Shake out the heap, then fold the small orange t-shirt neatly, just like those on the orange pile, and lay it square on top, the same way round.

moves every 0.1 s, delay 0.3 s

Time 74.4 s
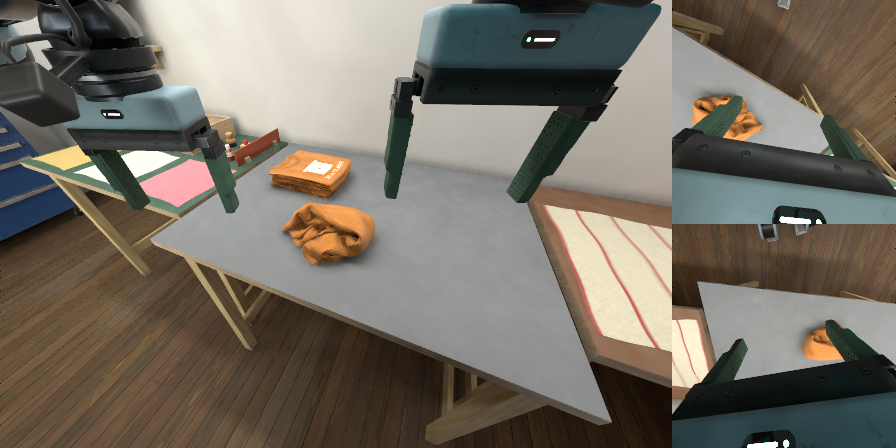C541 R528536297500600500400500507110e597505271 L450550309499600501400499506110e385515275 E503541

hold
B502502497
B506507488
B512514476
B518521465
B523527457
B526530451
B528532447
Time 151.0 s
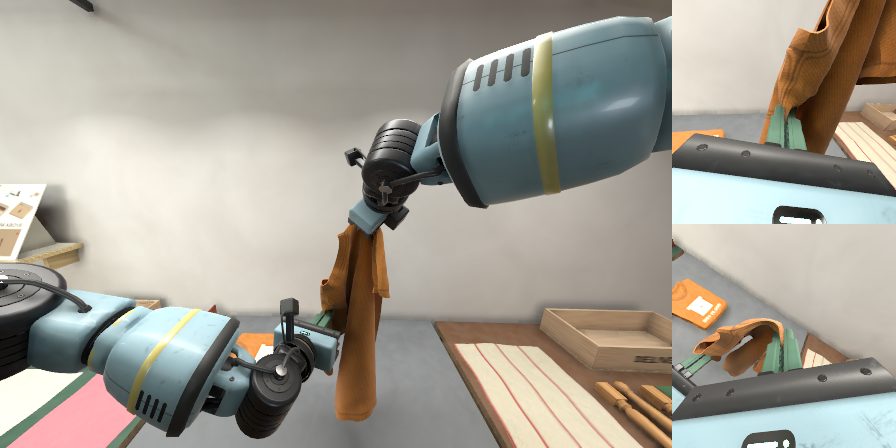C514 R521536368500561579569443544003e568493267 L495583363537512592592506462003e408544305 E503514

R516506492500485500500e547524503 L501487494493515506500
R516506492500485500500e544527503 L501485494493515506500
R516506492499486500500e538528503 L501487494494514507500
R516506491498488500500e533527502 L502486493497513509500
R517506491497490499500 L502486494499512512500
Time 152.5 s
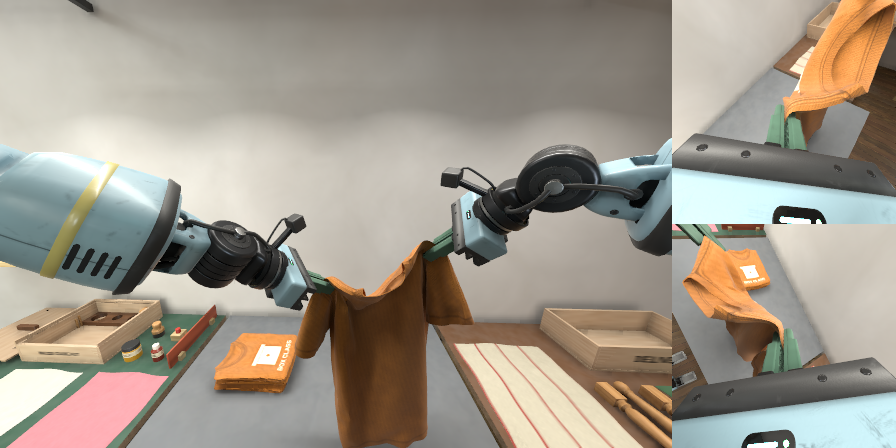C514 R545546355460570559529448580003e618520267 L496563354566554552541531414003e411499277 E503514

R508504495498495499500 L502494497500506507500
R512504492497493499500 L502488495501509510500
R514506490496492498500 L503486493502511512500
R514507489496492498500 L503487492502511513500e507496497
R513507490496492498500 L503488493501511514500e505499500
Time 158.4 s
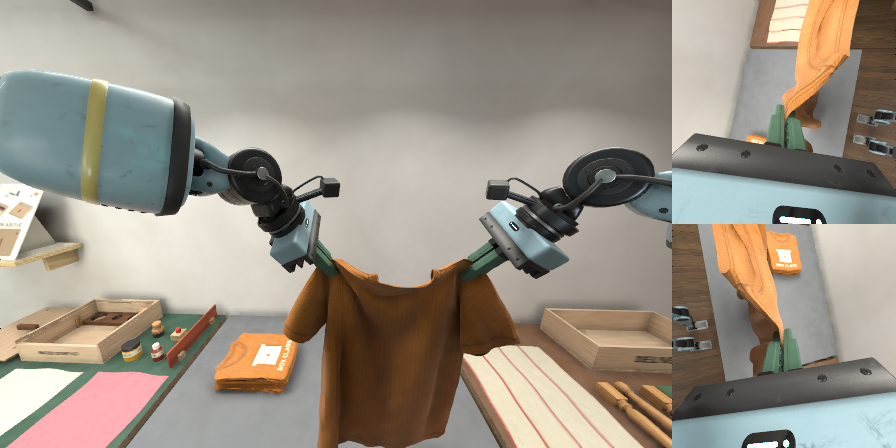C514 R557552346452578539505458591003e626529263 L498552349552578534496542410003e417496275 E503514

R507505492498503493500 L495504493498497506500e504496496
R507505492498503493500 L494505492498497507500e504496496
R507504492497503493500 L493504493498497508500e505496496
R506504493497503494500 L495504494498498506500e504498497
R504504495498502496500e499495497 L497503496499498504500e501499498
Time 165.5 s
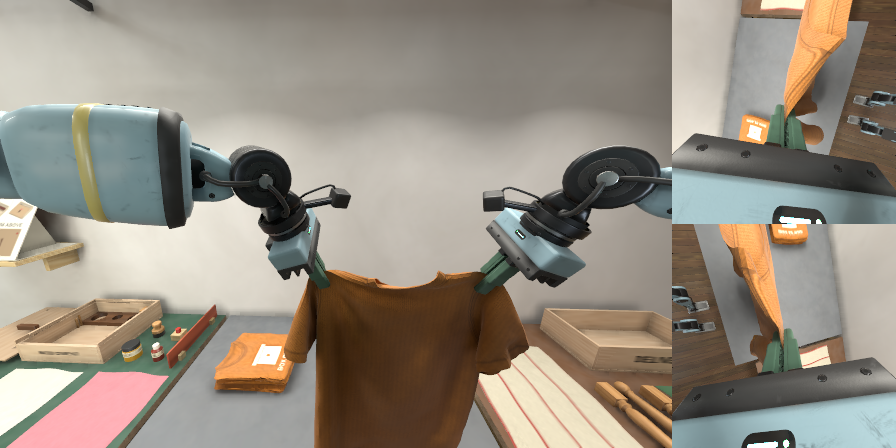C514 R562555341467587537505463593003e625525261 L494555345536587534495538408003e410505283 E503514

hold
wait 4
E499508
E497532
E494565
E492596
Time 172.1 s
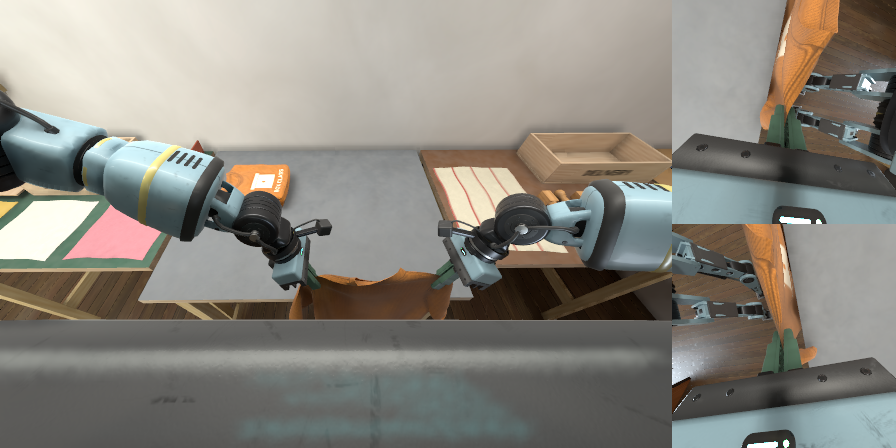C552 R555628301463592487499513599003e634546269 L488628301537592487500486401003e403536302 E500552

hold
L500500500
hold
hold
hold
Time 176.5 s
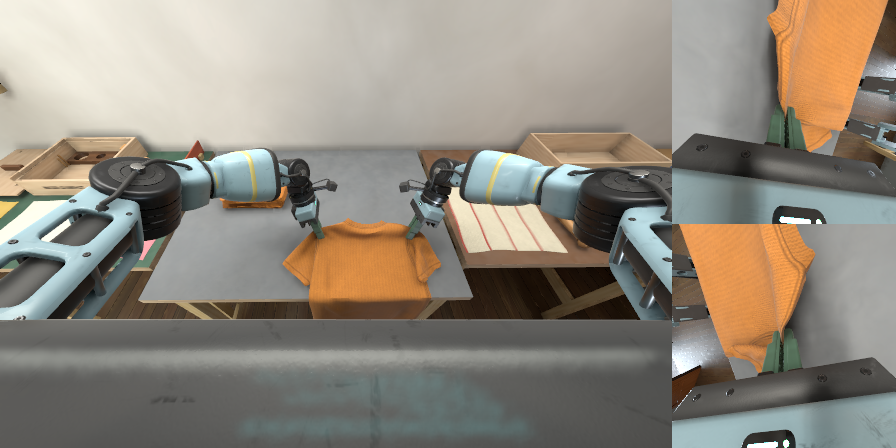C552 R556649350471592474500527596003e597563301 L487649350530592474500473404003e428566308 E500552

R500500509 L500500509
R500500502501500499500 L500500502501500500500
L500500500
hold
hold
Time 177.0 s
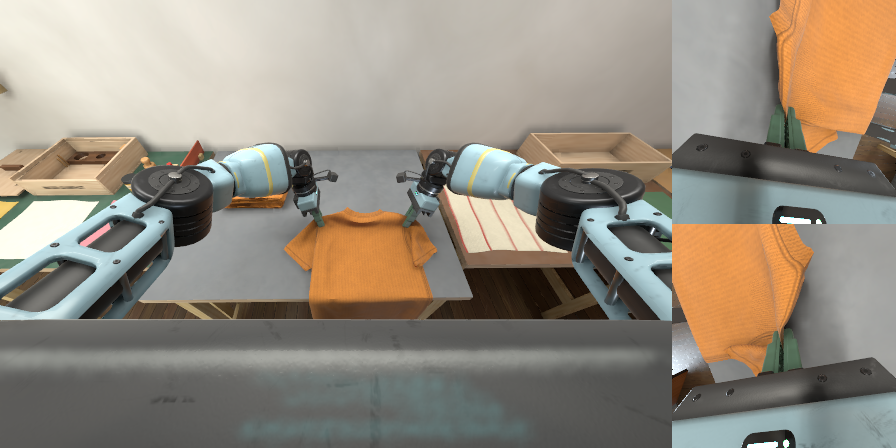C552 R556649361472594479500522598003e588567304 L487649360528594480501479402003e439569308 E500552

hold
hold
hold
hold
hold
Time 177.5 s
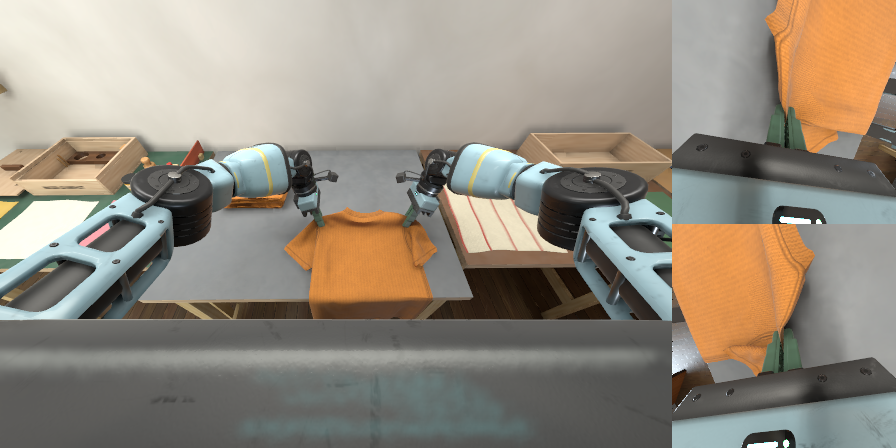C552 R556649361472594480501521598003e589566303 L487649360528594480501479402003e438569308 E500552

hold
hold
hold
hold
hold
R500499501 L500499500
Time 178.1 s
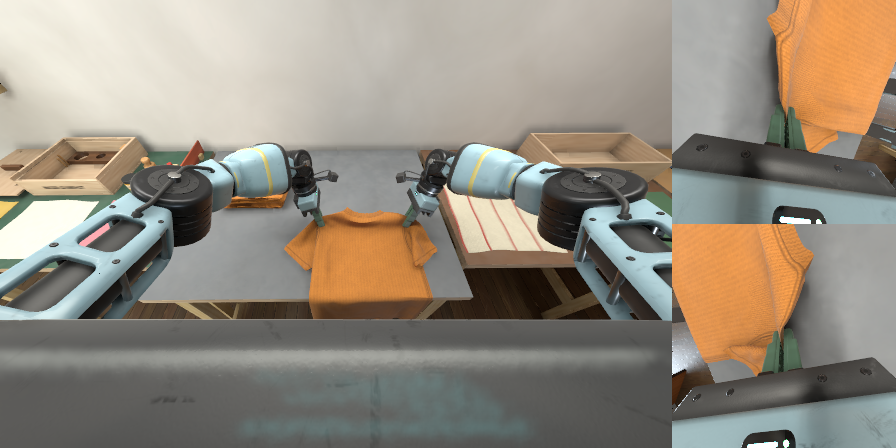C552 R556649361472594480501521598003e589566304 L487649360528594480501480402003e438569308 E500552

Re502497502 Le496497503
L500498501e492496506
R500499500 Le489498507
Re512498503 Le486498508
Re513499504 Le485498509
R500499500e514502504 L499499500e485500510
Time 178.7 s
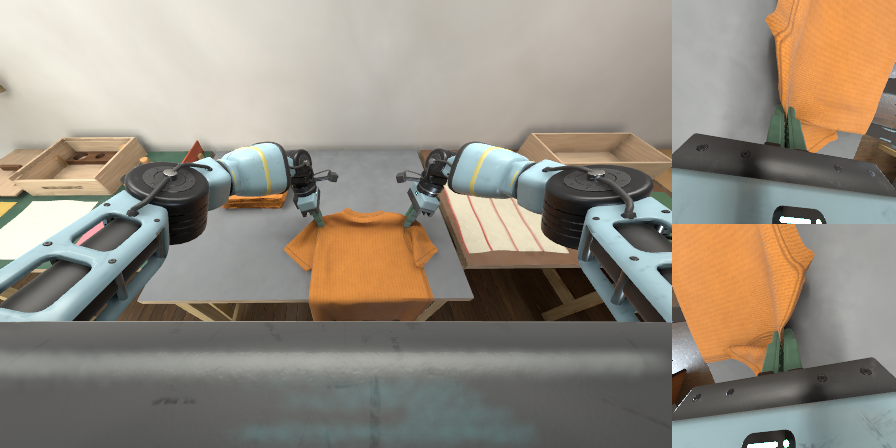C552 R556648359472594480500521598003e590565303 L487648359528594480501479402003e437567308 E500552

Re515503504 Le484501510
Re515503503 Le485502509
R500498500500499501500e514505503 Le486504509
Re514507503 L500498500e486505508
R500498500500500500500e513508502 Le488506507
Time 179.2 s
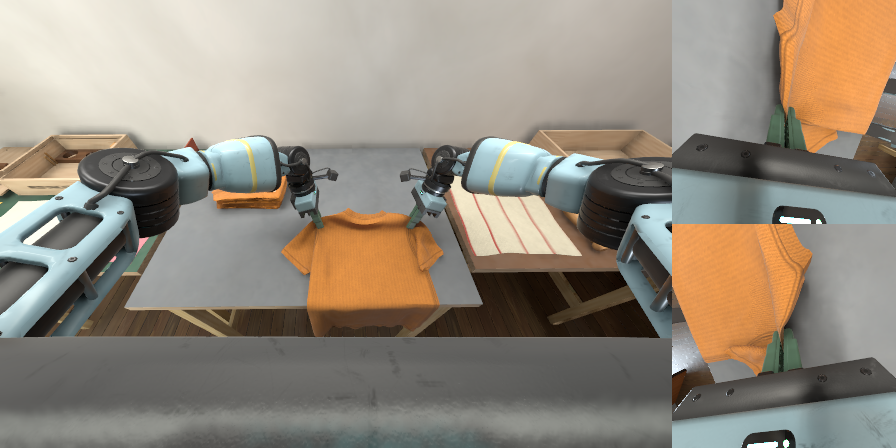C552 R556641353472594480501521598003e597558298 L487641352528594481501480402003e429560306 E500552

R500499500e511509502 Le490507506
Re509509501 Le491507505
Re508510501 Le492508504
Re507510501 L500500500e493509504
R500500500e506510500 Le494509503
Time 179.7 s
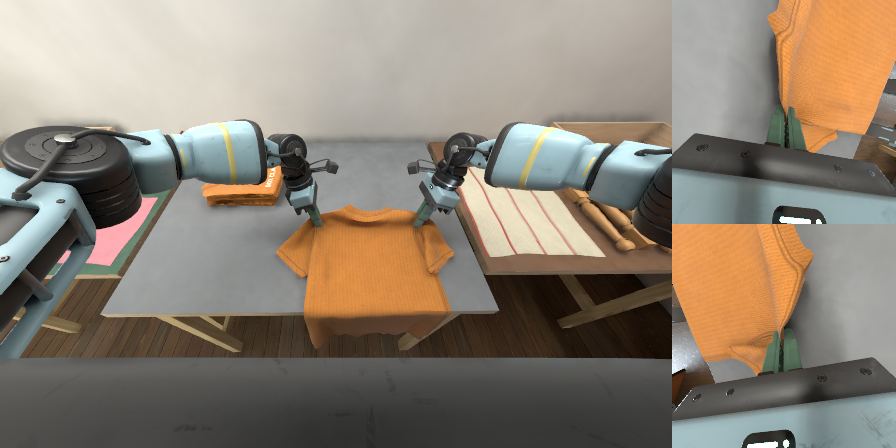C552 R556628345472594480500521598003e604549292 L487628345528594481501480402003e422550302 E500552

Re505509500 L500500499e495508502
Re504508500 Le496507502
Re504509500 Le497507502
Re504509500 L500500500499500500500e497507502
Re504510500 L500500500e497509502
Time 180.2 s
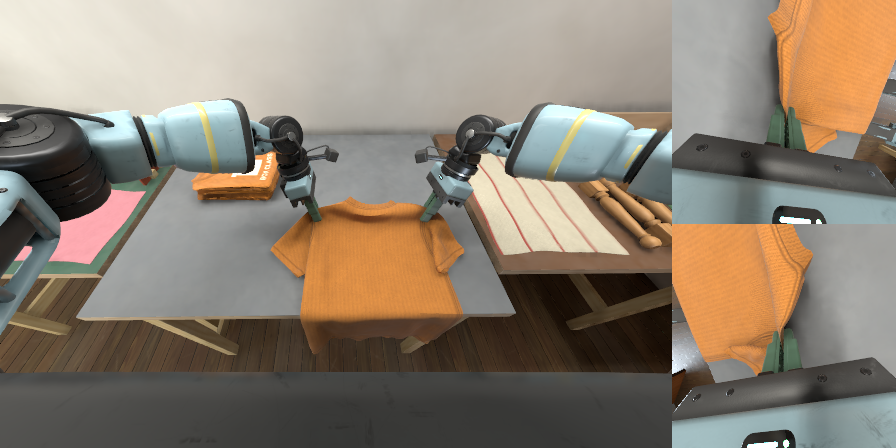C552 R556617341472594480500521598003e608543287 L487617340528594481501480402003e418544299 E500552

Re504512500 Le497510502
R500500500e503512500 L500500500e497510502
Re503511500 Le496510501
Re502510500 Le497509501
Re502509500 Le498508501
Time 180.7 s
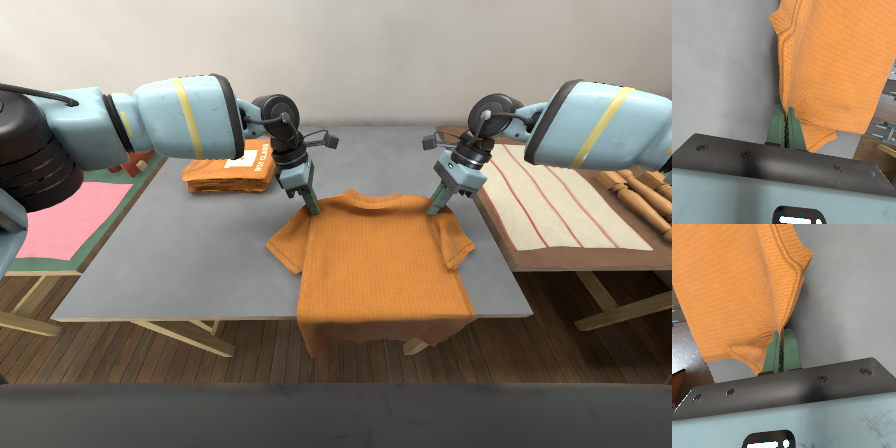C552 R556606337472594480500521598003e610538284 L487606337528594480501479402003e416537297 E500552

Re501508500 Le498506501
R500501500 L500501500
Re500505501 Le499505501
Re500505501 Le499505501
R500502500e500505501 L500502499e500504501
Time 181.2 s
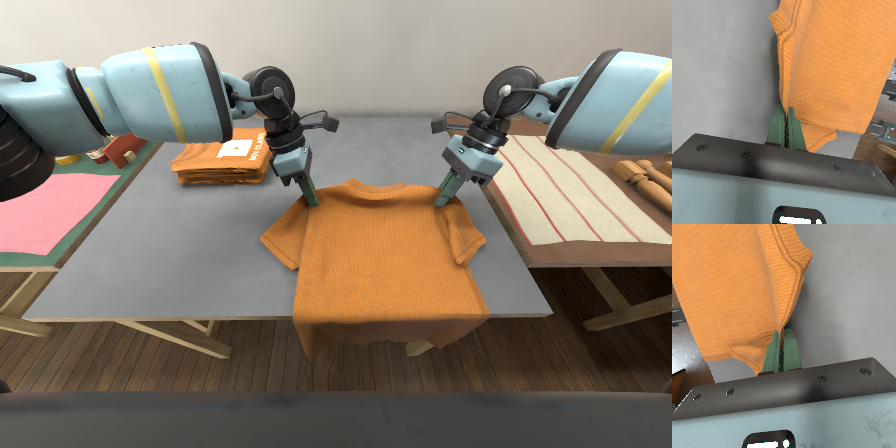C552 R556596334472594480500521598003e612533281 L487596334528594481501479402003e415532294 E500552

hold
hold
hold
hold
hold
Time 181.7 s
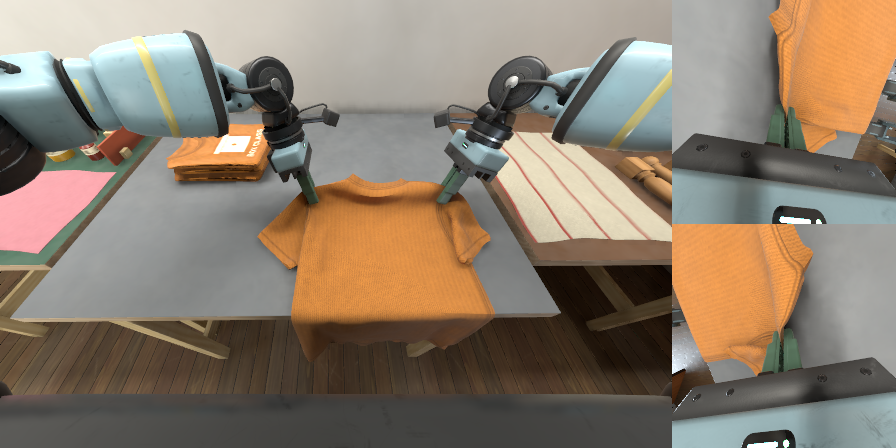C552 R556593334472594480500521598003e612532280 L487593333528594480501479402003e414530294 E500552

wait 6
R500501499 L499501500 B500499500
R499501498 L498501499 B501498500
R497500497 L497500497 B503497500
R495500497 L495500496 B504495500
R494500496 L493500496 B505494500
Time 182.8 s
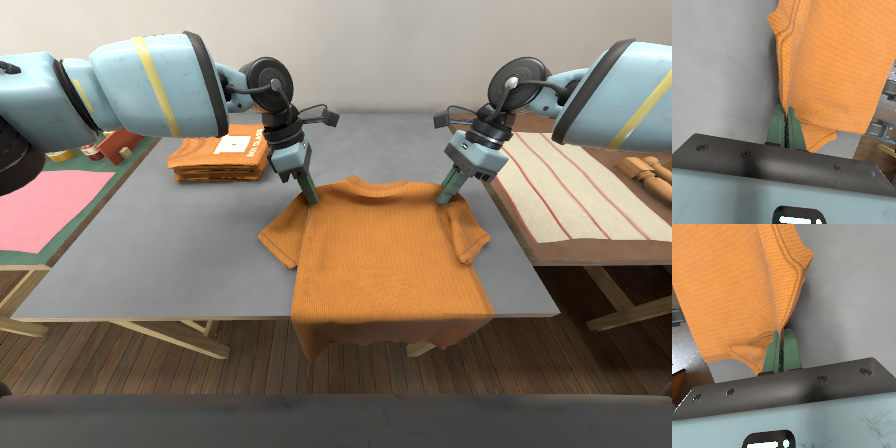C552 R556593333472594480500521598003e612532280 L487593333528594480501479402003e414530294 E500552

R494500494 L493500494 B506493500
R493500493 L492500493 B506491501
R491500492 L491501493 B507490501
R490500492 L490500492 B508489500
R489500492 L489500492500501500500 B509489500
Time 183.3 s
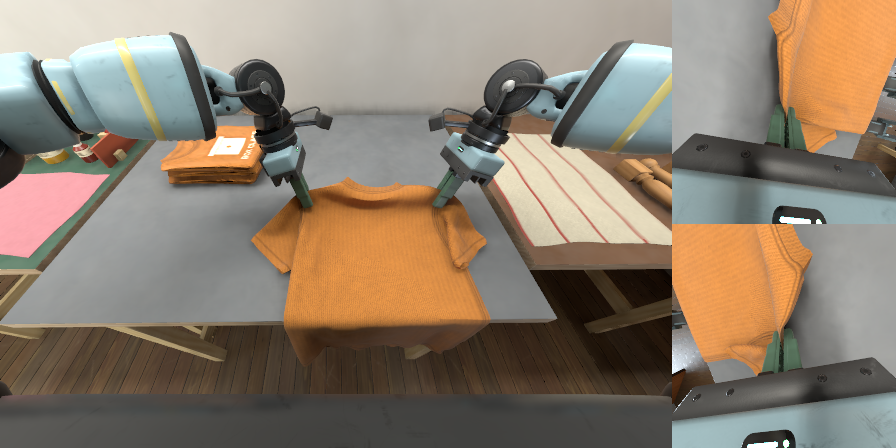C552 R553593331472594480500521598003e612532279 L484593330528594481501480402003e410530292 E500552

R489500490 L489500491 B509488500
R489500490 L488500490 B510488500
R489500490 L488500490 B510488500
R488500490 L488500490 B510487501
R488500490 L488500490 B510487501
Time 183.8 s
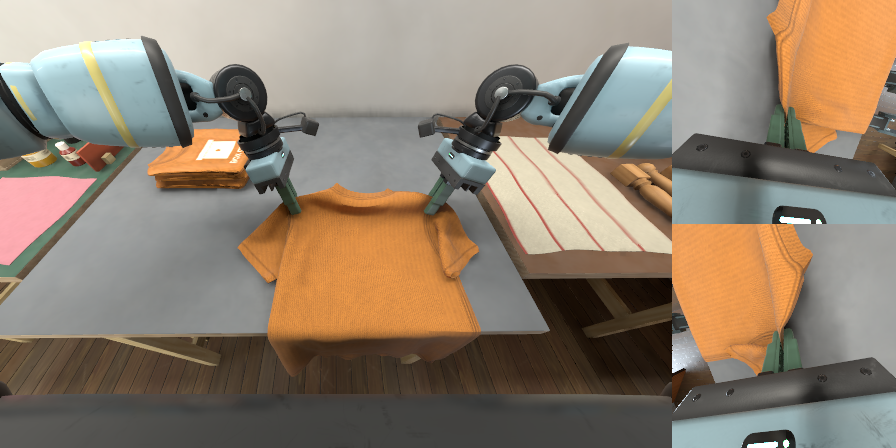C552 R547593326472594480500521598003e612531279 L478593326528594480500480402003e403529289 E500552

R489500490 L489500491 B509488500
R489500491 L489501491 B509489500
R489500491e497495501 L488500491 B509489500
R490500491 L490500492 B508489500
R491500493 L491500493 B507490500
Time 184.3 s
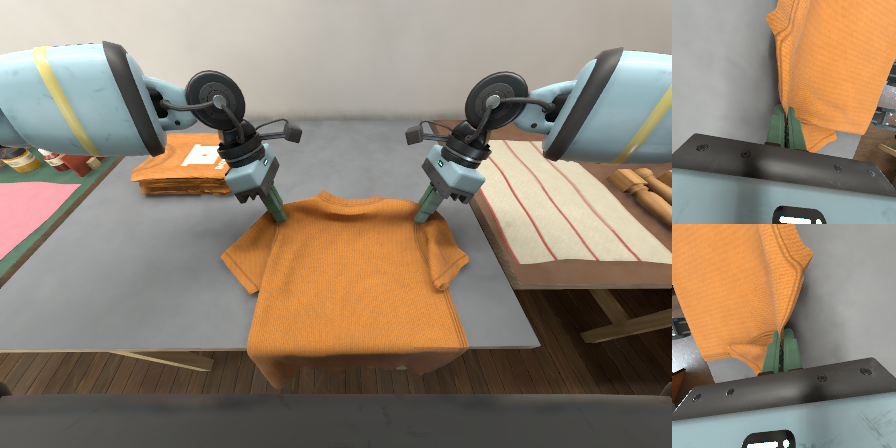C552 R540593321472594480500521598003e611531279 L471593320528594481500480402003e395529285 E500552

R492500493 L492500493 B506492501
R493500494 L493500494 B506493501
R494500495 L494501496 B505494500
R496500497 L496500497 B504495500
R498500498 L498500498
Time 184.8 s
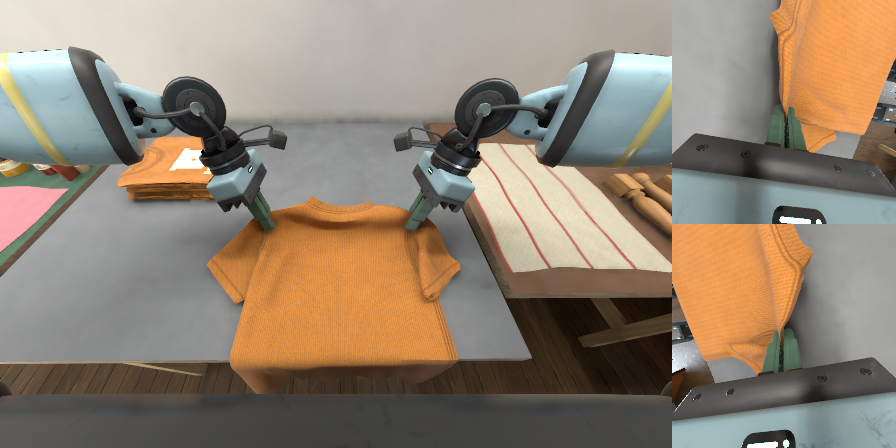C552 R535594316472594480500521598003e610529280 L466594316528594480500480402003e390529282 E500552

L498500498
hold
hold
hold
hold
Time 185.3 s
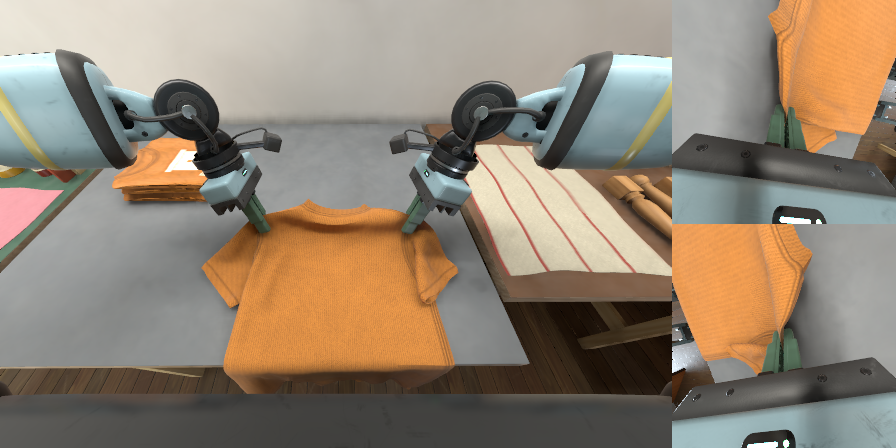C552 R534594315472594480500521598003e610529281 L465594315528594480500479402003e388529281 E500552

hold
hold
R500500506 L500500506
R500500513 L500500513
R499501520501500500500 L500501521501500500500
R499501526 L500501526
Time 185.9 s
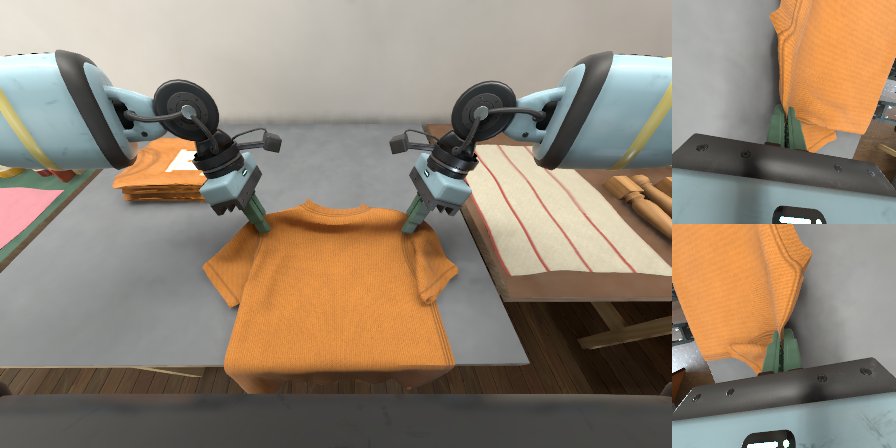C552 R534594315472594480500521598003e610529281 L465594315528594480500480402003e388529281 E500552

R499501528501500500500 L500501528501500500500
R499501528502500500500 L500501529502500500500
R499502528 L500501529
R500502529501500499500 L499501529
R500502529501500499500e481502510 L500501529501500500500e519501511
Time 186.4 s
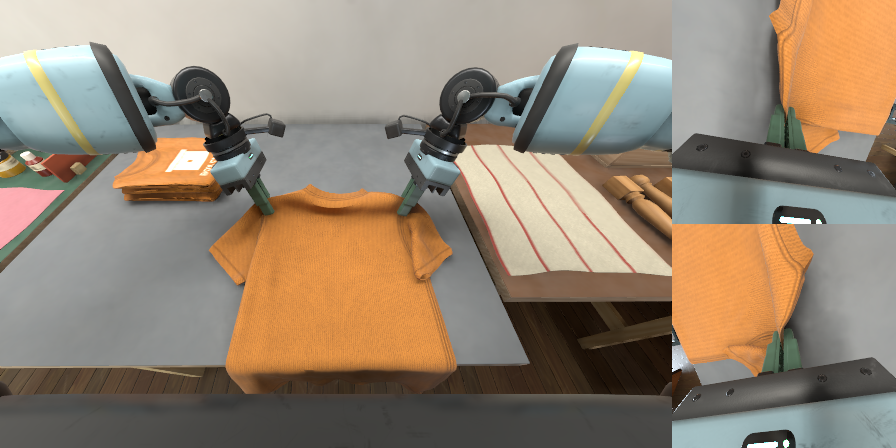C552 R533594328472594481500520598003e605531285 L465594328528594481500480402003e393531285 E500552

R500502528502500500500e481502509 L500502528502500500500
R500502529504500500500e482504508 L500502530504500501500
R500503529505500500500e482506509 L500503530505500501500
R500503530506500500500e482503507 L501502530506500500500
R500504529506500500500e482506507 L500504529506500500500
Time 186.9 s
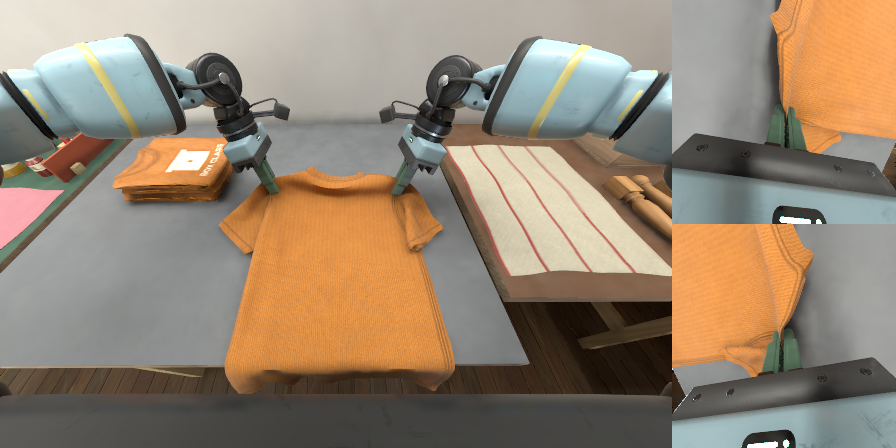C552 R533595343472595483500517598003e595533290 L464595343528595483500483402003e403533290 E500552

R499503530506501500500e479507508 L500503530506500500500
R500505528505501500500 L500505528506500500500
R500503524505500500500 L500503524505500500500
R500502517504500500500 L500502517504500500500
R500501509 L500501509
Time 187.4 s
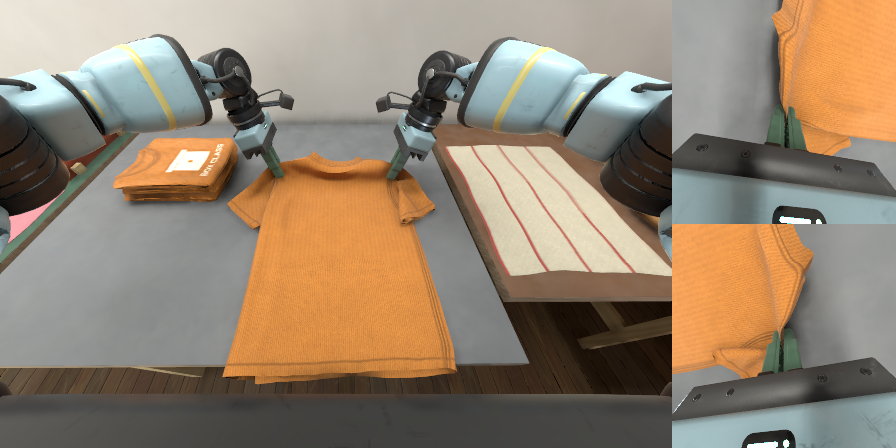C552 R533597359472596492500508600003e584537295 L464597360528596492500492400003e414537295 E500552

hold
hold
hold
hold
hold
hold
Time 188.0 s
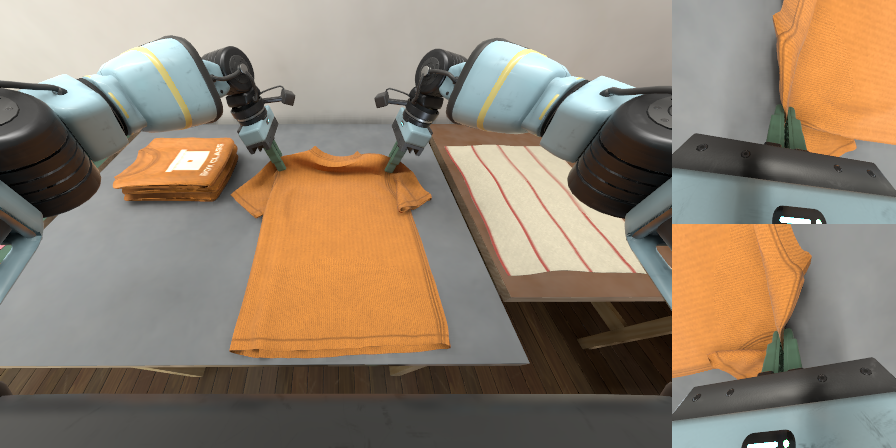C552 R533598366472596496500504600003e578539296 L464598366528596497500497400003e420539296 E500552

hold
R500502503501500499500 L500502502
R500504506502500498500 L500504506501499501500
R499507509502500498500 L500507509502499502500
R499507512502500498500 L500508511503500503500
R500506511502500498500 L500507510
R500505508502500498500 L499505508502500501500
hold
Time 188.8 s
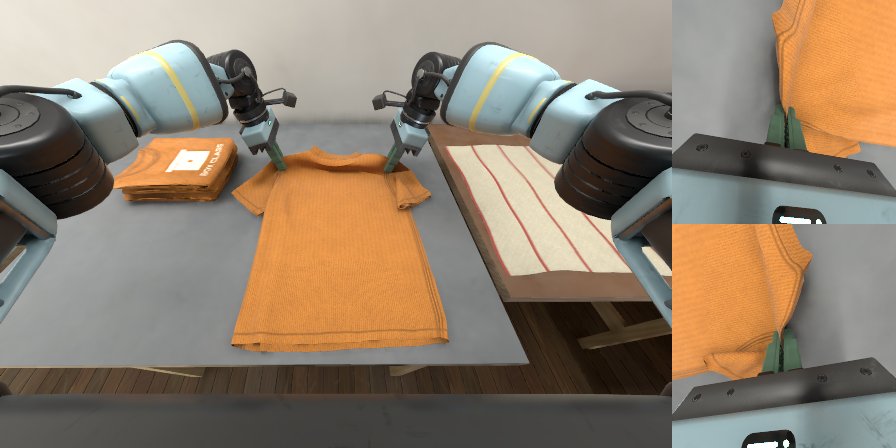C552 R533600368474597498500502600003e575540297 L464600368526597498500498400003e423540297 E500552

R500501501
L500500501
hold
hold
hold
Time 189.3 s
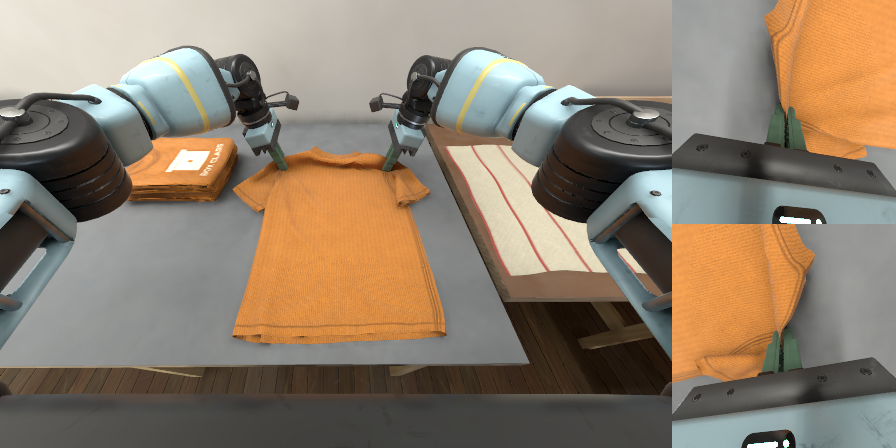C552 R533601371477597500500500600003e569542298 L464601371524597500500500400003e427542298 E500552

hold
hold
L500500501
hold
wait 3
R500501501 L500501500
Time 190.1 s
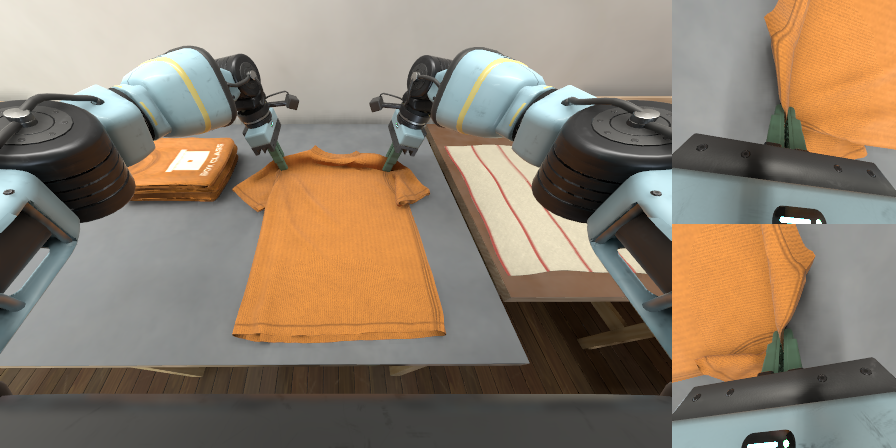C552 R534601371476597500500500600003e569542298 L464601371524597500500500400003e428542298 E500552

R500503501 L500502501
R499504501 L500504501
R500505501 L500504500
R500505500 L500504500
R500500500 L500500500
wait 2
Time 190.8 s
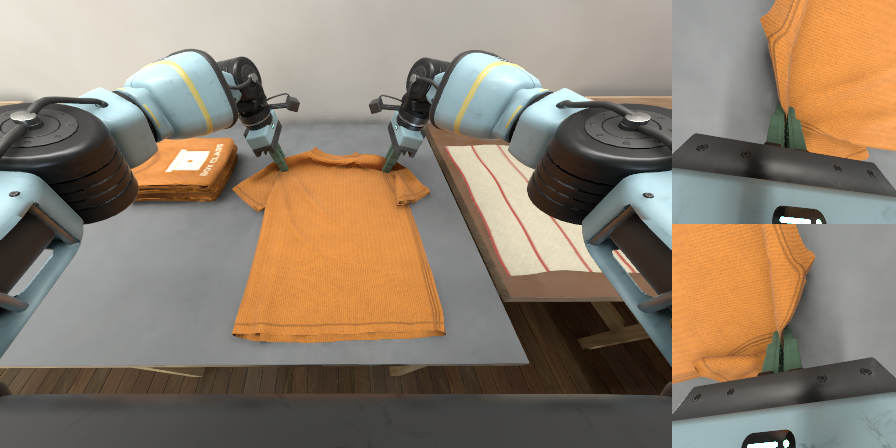C552 R533602371476597500500500600003e568543298 L464603371524597500500500400003e428543298 E500552

hold
hold
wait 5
R500499501500499501537 L499499501499500500537
R500498501 L499497502
hold
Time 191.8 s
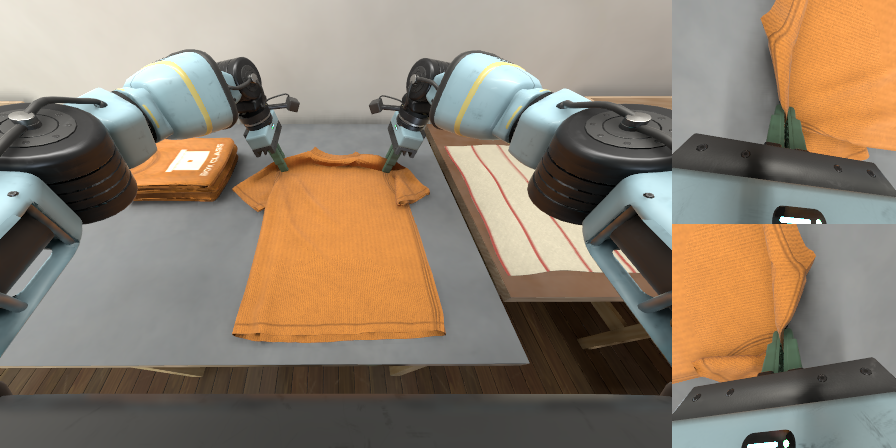C552 R533602371476597500500500600003e569543298 L464603371524597500500500400003e428543298 E500552

hold
hold
hold
hold
hold
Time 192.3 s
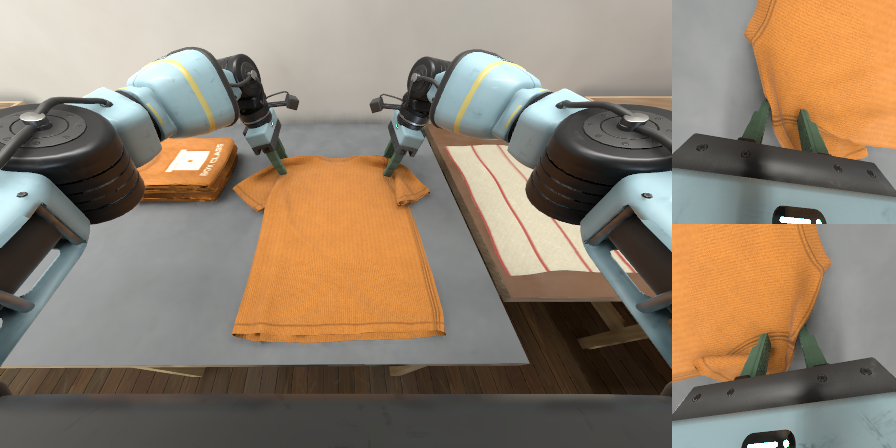C552 R533602372476597500499500600040e568543298 L464602372524597499500499400040e430543298 E500552

R500492501502501500500 L500493501502500501500
R500483501503501500500 L501484501504500501500
R500474500505500500500 L500474500506500500500
R500470500506500500505 L499470499506500500505
R503467498507500500500 L497467497507500500500
R506467495507500500506 L495467494507500500504
R510469491507500501500 L491468491506500500500
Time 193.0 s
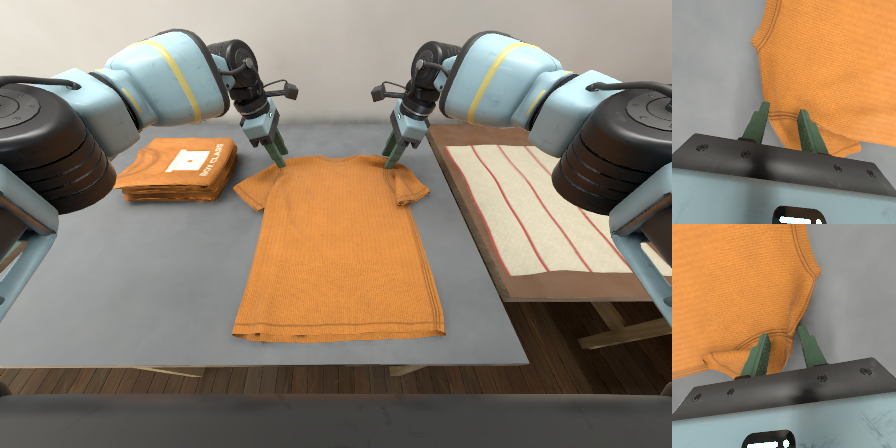C552 R533594372476597506500494600040e573539297 L464594372524597506500506400040e425538297 E500552

R511470489506500500500 L489470489506500500500
R511476489505500500500 L489476489505500499500
R508484491503500500500 L491484491503500499500
R505492495 L495493496501500500500
R501498499500500500503 L499498499
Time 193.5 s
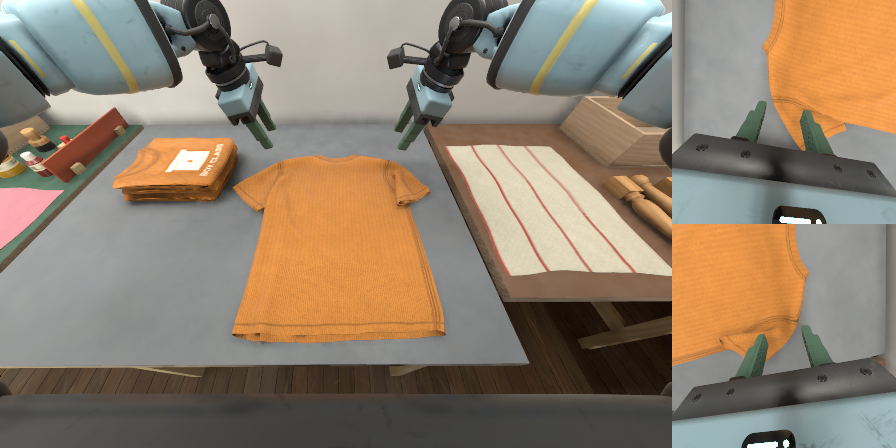C552 R537576368476595518500481598048e588527292 L460577368523595518500519402049e410526292 E500552

hold
hold
hold
hold
hold
R502501499500498500500 L504500493500504501500
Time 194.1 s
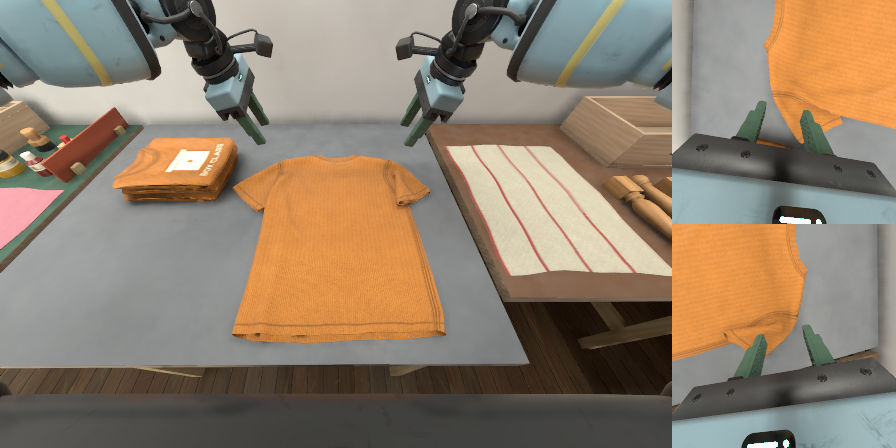C552 R539574366476595520500479598051e592524289 L458574366524595520500521402049e405524289 E500552

R503501498500497499497 L510500484500508502500
R505502497499495497500 L517500475500512504500e497492496
R506502496499494496500 L521501468500515505500e499488496
R506503495499493496500 L523501466499516506500e501491497
R506504495499493496500 L524500465499516506497e502493498
R506504495499493496500 L525500466499517505500e505494500
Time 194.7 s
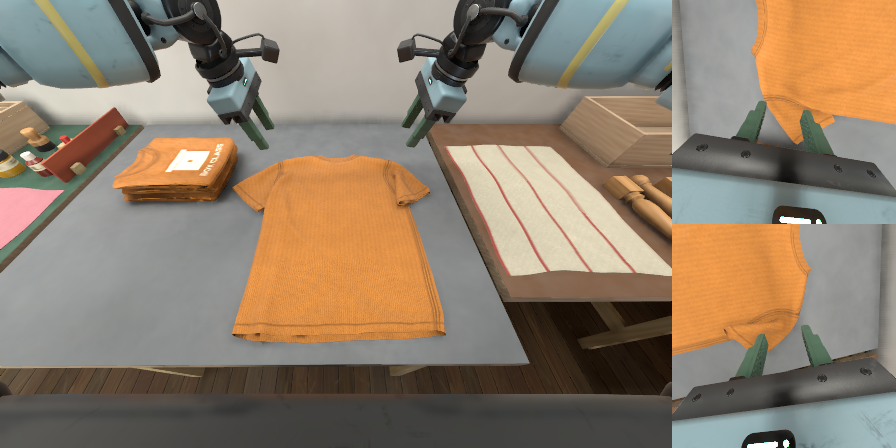C552 R541574365477595519495480598048e593524289 L462574360523596518489521403049e404522288 E500552

R506504496499493496500 L525500466499517505500e506494500
R506505496499493496500 L525501467499516505500e511493502
R505505496499493496500 L525501467500516505500
R505505496499493497500 L525501467499517506500
R505505495499493497497 L526500467499517506497
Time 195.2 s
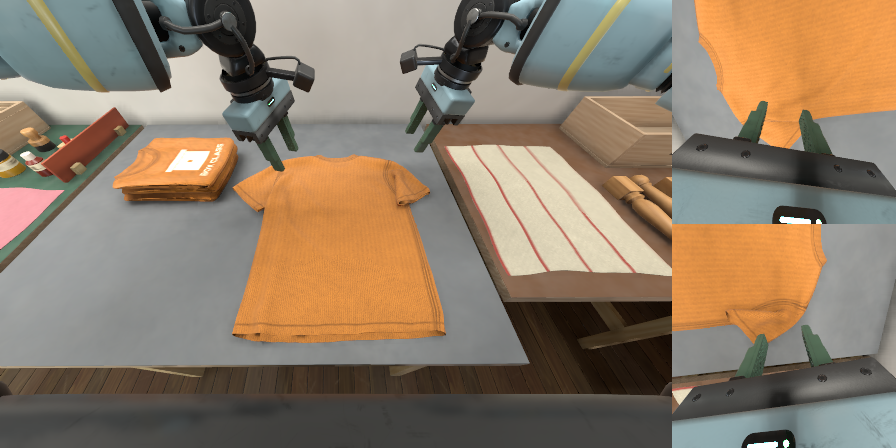C552 R544576363482597514481482597048e593524289 L476574341517598511458517411046e406518288 E500552

R505505495499494496500 L527501468499516504500
R505505495499494496500 L528501468500515503500
R504505496499493497500 L528503468500515503500e522494503
R504506496499493498500 L529504468499515502500e523495503
R504507495498494498500 L529506468499514502500e524497503
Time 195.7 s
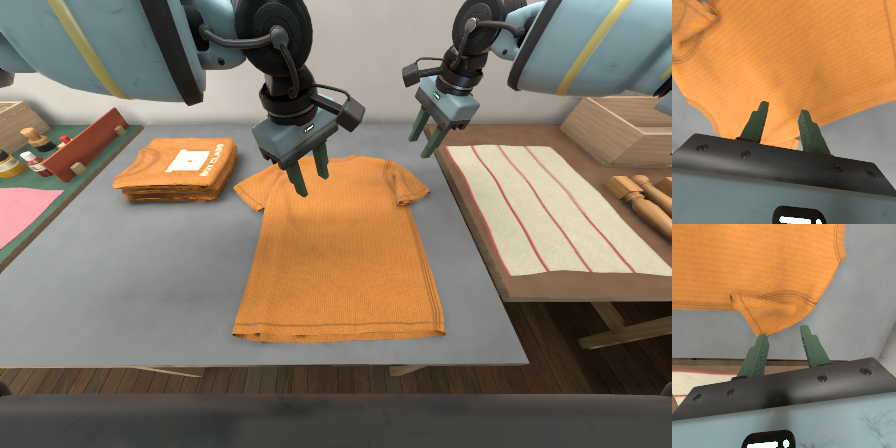C552 R547579360487599510468486594045e594525289 L490574323510599506431511429043e414514289 E500552

R504507495498494497497e499499500 L530507468499514502500e526500504
R504507496498493497500 L531509469499515502500e528502504
R503506496499493498500 L531510470500515501497e530502503
R504508495499494497500 L531512469500514501500e532503502
R504507495499494497500 L532513469499514502500e535505501
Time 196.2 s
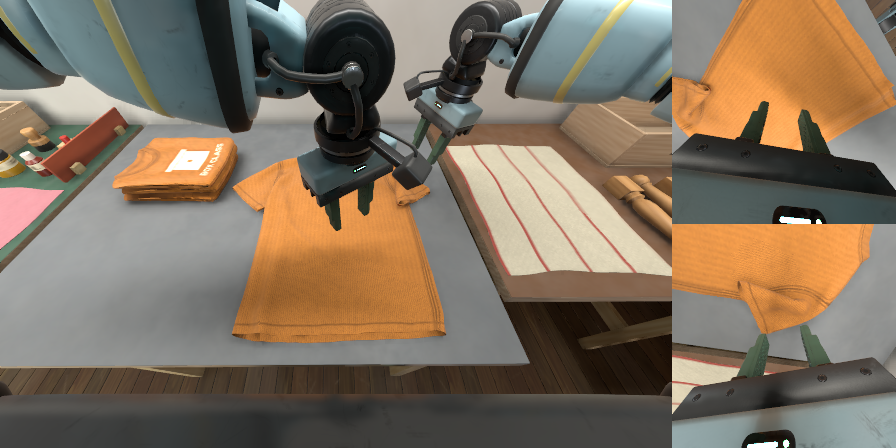C552 R549582358491599506456491589045e594525289 L506577306506600503413507450043e427512291 E500552

R503508495498494497500 L532514469499515502500e537505499
R503508496498494498500 L531513472500514501500e535509499
R502504498499496499500 L519508483500508501500e521517503
L506503494e505526508
Le497527509
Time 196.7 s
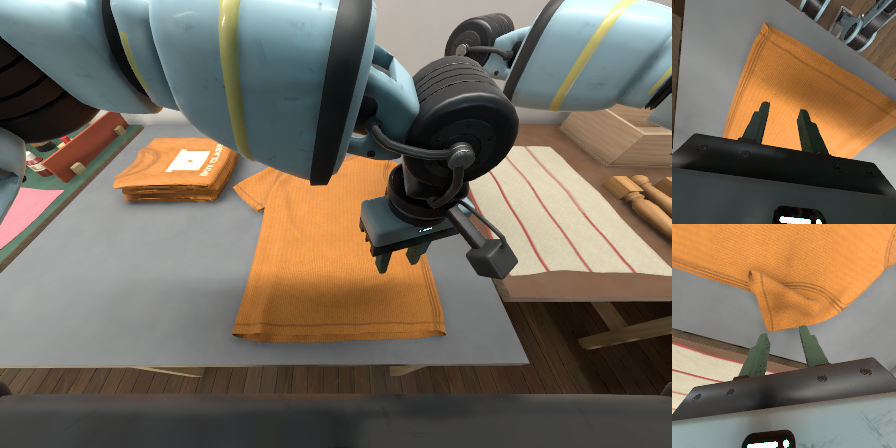C552 R551586355496600503445496583042e594526289 L523583289503600501403503477040e446514292 E500552

Le498528508
R500500500 Le500530507
L500500500500501500500e500533506
R501503499500498499500 L509504492500504500500e513524501
R502505497499496498500 L523511480500510501500e529513495
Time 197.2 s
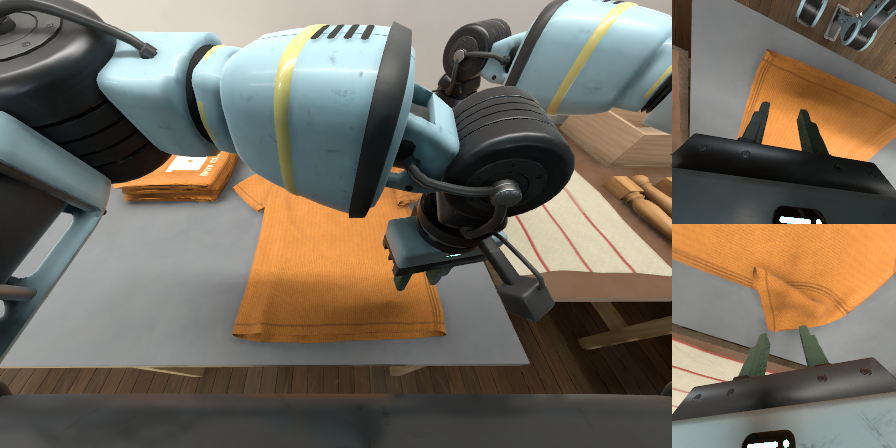C552 R551587355497600502442497581042e594527289 L528585285502600500401502483040e451527295 E500552

R502506496499495498500 L528513475500512502500e535512492
R503508496499496498500 L518510483500508501500e521512495
R501503499499497499500 Le508506498
L500500500
R499501500500500500500
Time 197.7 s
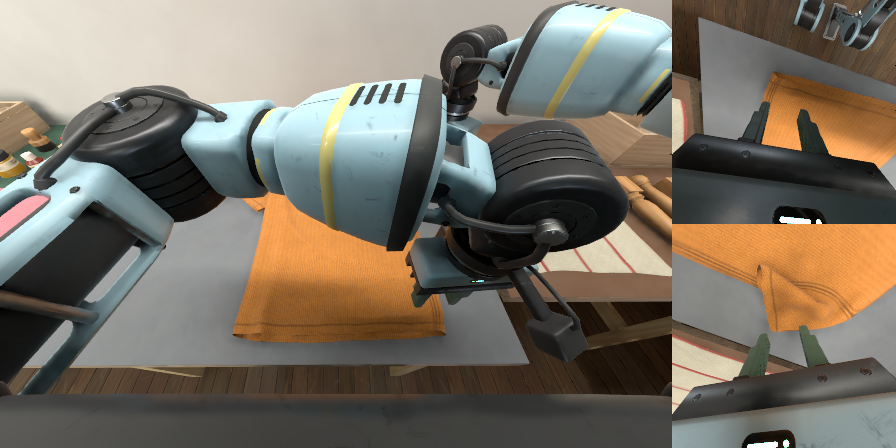C552 R552589354499600500438499578042e594528290 L536589278500600500400500495040e461539294 E500552

hold
hold
hold
Le502511500
Le502519500
